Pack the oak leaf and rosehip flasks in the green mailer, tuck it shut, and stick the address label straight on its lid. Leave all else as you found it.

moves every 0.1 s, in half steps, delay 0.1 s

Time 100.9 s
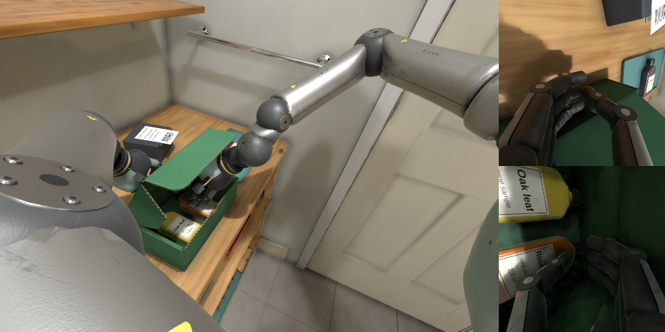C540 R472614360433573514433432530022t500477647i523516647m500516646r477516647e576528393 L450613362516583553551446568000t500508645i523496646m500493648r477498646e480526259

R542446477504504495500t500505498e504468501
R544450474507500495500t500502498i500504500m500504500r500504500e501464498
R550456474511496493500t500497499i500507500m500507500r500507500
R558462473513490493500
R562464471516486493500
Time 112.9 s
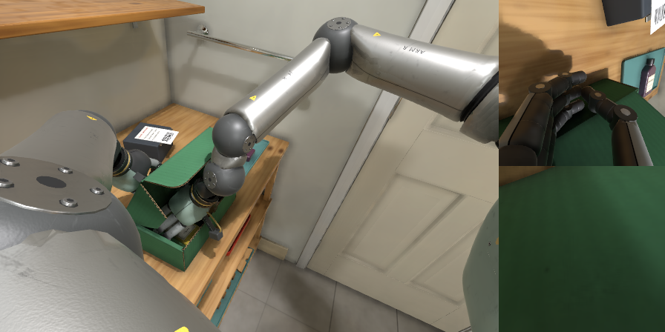C540 R467623340449584515448483417064t500463645i523540647m500544647r477537647e548524378 L450613362516583553551446568000t500508645i523496646m500493648r477498646e480526259

Rt500493500i500499500m500498500
Rm500497500
Rm500497500
Rm500497500
hold
R507492498
R518478494500500503500t500497501m500499500
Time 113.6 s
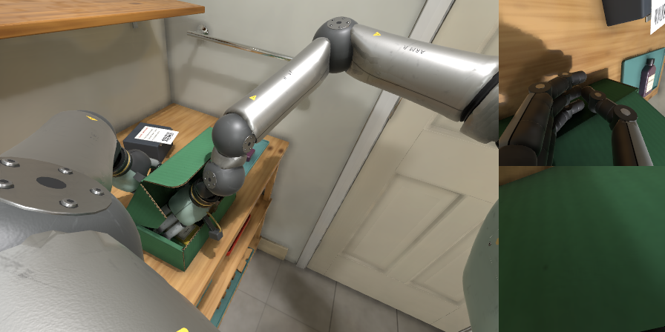C540 R467623340449585515448483416067t500457645i523540647m500541647r477539647e547524378 L450613362516583553551446568000t500508645i523496646m500493648r477498646e480526259

R525464492502500504500t500504500i500497500m500497500r500496500
R529460490505500504500t500505500i500495500m500495500r500495500
R533458494508500506500i500495500m500495500r500495500e505474504
R541456497512500507500t500505500i500496500m500495500e504468501
R549450504515500507500t500505500m500497500
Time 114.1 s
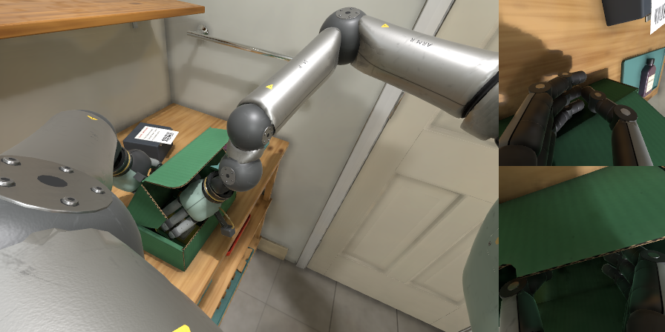C540 R474615339446582518448484416061t500458645i523537647m500537647r477535647e551519380 L450613362516583553551446568000t500508645i523496646m500493648r477498646e480526259

R552448509513500506500t500505500
R557448513511502506500t500505500i500497500m500497500r500497500
R561448517506502505500t500501500i500499500m500499500r500499500
R563448518499502504500t500501500
R560450521492504504500m500501500r500501500
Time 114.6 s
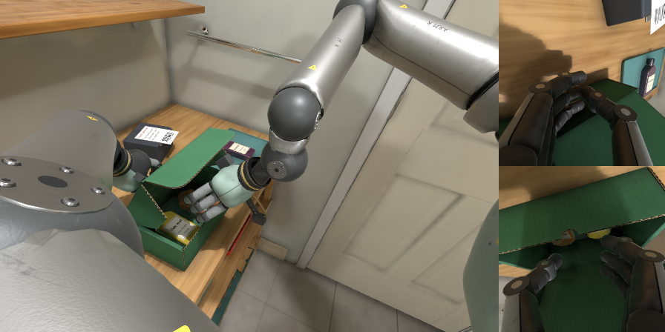C540 R488601342441576526449489415052t500464645i523534647m500533647r477533647e557510383 L450613362517583553551446568000t500508645i523496646m500493648r477498646e480526259

R554454523478510505500
R544462523461518510500e646516555
R536466522450522514500e673536548
R535466521445522514500e677550530
R533464519445522514500e667554510
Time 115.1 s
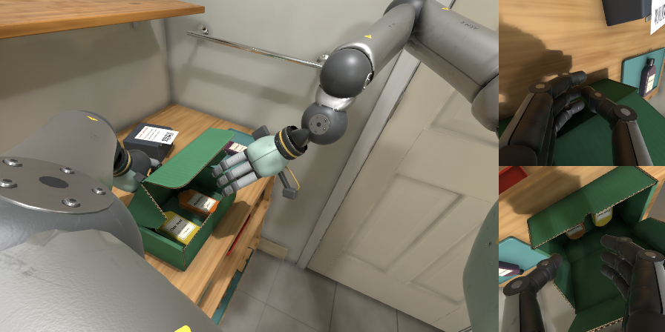C540 R502590349437577512441463428052t500464645i523534647m500534647r477534647e591511396 L450613362516583553551446568000t500508645i523496646m500493648r477498646e480527259

R530462520445522514500e653550493
R526460516446522513500e623536482
R520454514445524507500
R512448510446526503500
R508444509444528499500
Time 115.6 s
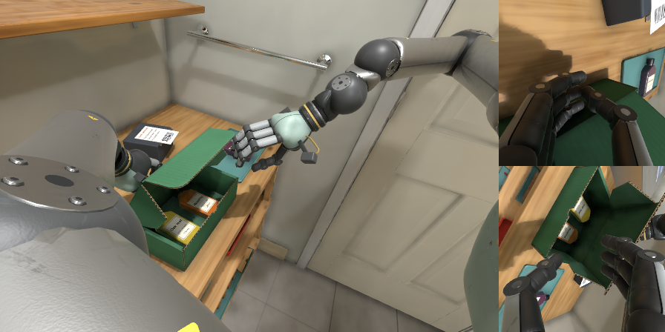C540 R509579354428569488436429471053t500464645i523534647m500534647r477534647e628523394 L450613362516583553551446568000t500508645i523496646m500493648r477497646e480527259

R498442506448526497500
R483444499458522497500
R461448491468518498500
R437450482480514496500
R422454478488512496500
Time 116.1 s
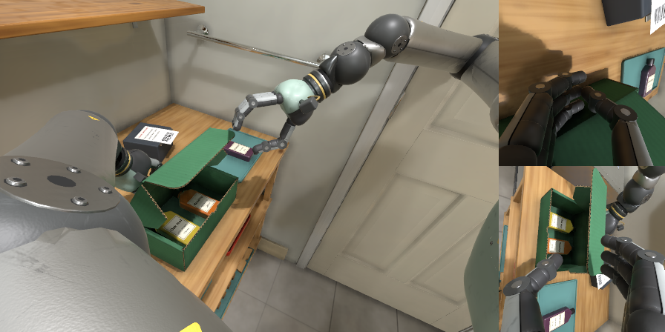C540 R506564355425562476434428519053t500464645i523534647m500534647r477534647e632522393 L450613362516583553551446568000t500508645i523496646m500493648r477498646e480527259

R418454477490512497500
R438462481494508498500
R473480488497504500500
hold
R504498498
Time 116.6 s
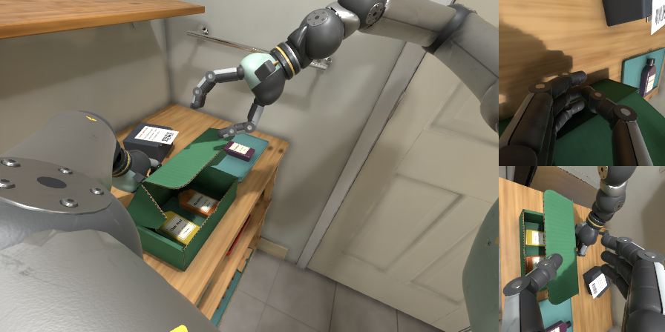C540 R489554350426563477433432530053t500464645i523534647m500534647r477534647e612513396 L450613362517583553551446568000t500508645i523496646m500493648r477498646e480527259

hold
R484500495505504491500e464472499
R458502489511514478500
R439502483517520467500
R433502481518522466500
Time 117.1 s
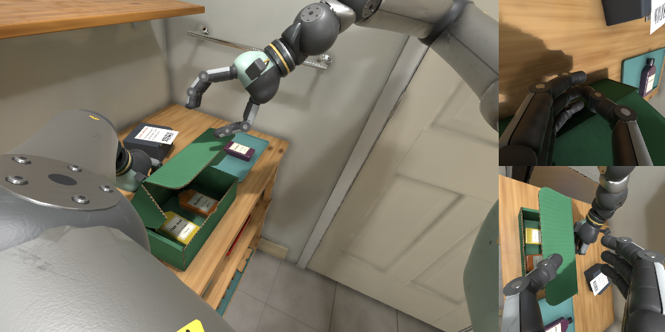C540 R485555350429568482430436531053t500464645i523534647m500534647r477534647e603506396 L450613362516583553551447568000t500508645i523496646m500493648r477497646e480527259

R449506484516520471500
R476514485512514479500
R504526485507508485500
R523536485502504491500e479502494
R530544486499502494500e495512503
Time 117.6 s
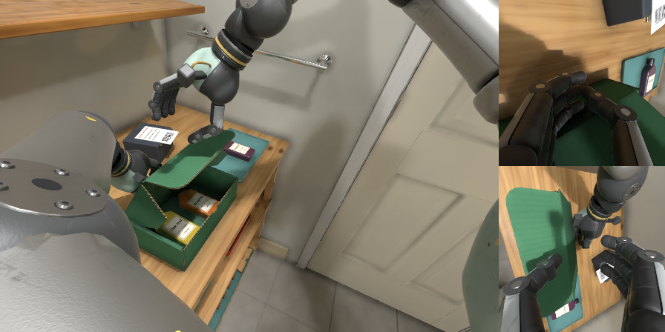C540 R475559347447585500421451536053t500464645i523534647m500534647r477534647e575493386 L450613362517583553551446568000t500508645i523496646m500493648r477498646e480526259

R528546484497500495500e498516506
R525548485497500495500
R519550487497500495500
R512552492498500496500
R503554497500500497500
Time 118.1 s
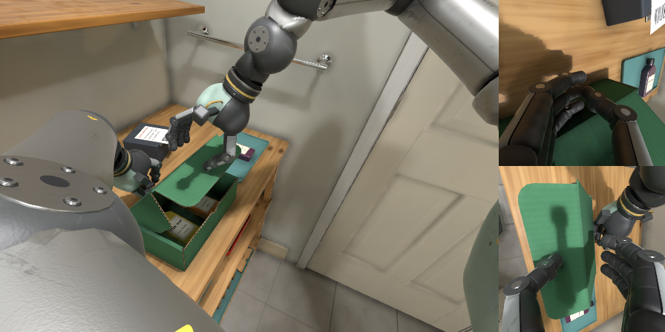C540 R482573343452588499419456538052t500464645i523534647m500534647r477534647e574497388 L450613362516583553551446568000t500508645i523496646m500493648r477497646e480526259

R494556501500500497500
R489554504t500501500e482526500
R489552504e484524500
R497554500e486530501
R505552497t500503500e492530504
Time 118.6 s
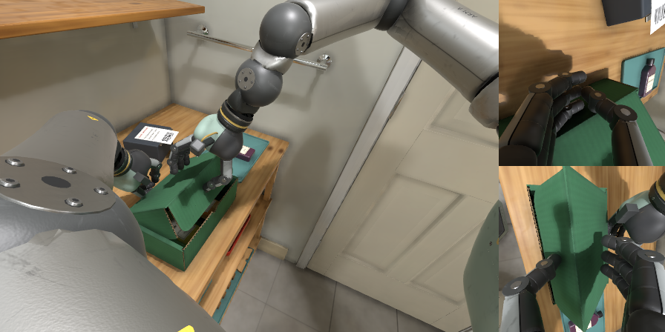C540 R481588344454589498417459538054t500462645i523534647m500534647r477534647e570504389 L450613362516583553551446568000t500508645i523496646m500493648r477497646e480527259

R513550493500500500500t500504500e496526505
R515536491498500493500t500505500
R509512495492500481500
R507498495487500474500t500505500
R511496493486500473500t500505500
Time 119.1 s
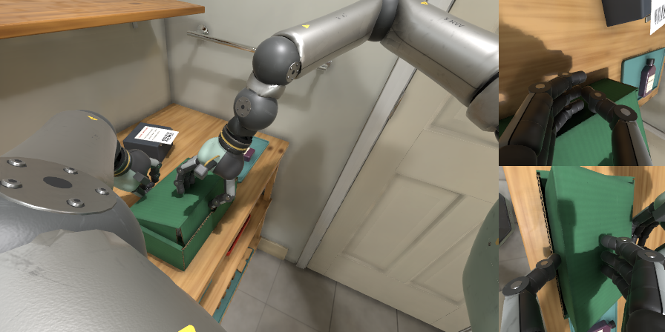C540 R484598343461592495415466539054t500463645i523534647m500534647r477534647e568509389 L450613362516583553551446568000t500508645i523496646m500493648r477497646e480527259

R516506490489500476500
R523516488494500482500t500501500r500497500
R524524486496500489500t500498500
R523530488r500495500
R515524491r500495499
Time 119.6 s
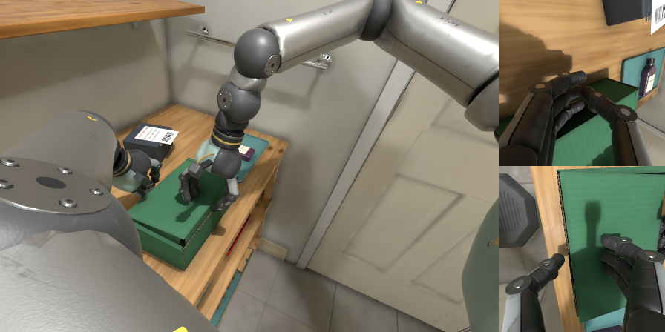C540 R488601341478597487410485541050t500466645i523534647m500534647r477537647e564509387 L450613362517583553551446568000t500508645i523496646m500493648r477498646e480527259

Rr500495499
R503502497r500495499
hold
hold
R500460500t500504500i500496500m500496500r500496500e504476498 L494460492t500499499i500499500m500502499r500499500
